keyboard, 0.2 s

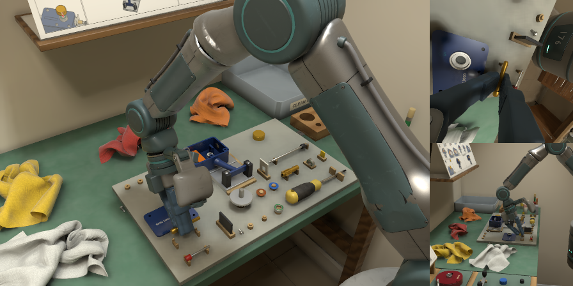R -61 647 560, 24 90 -36, 51 -43 -74, 6. Base. Camera 695, 0 60 80, 100 0 0

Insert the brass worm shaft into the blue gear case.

> a12 r7 w41 k1 j1
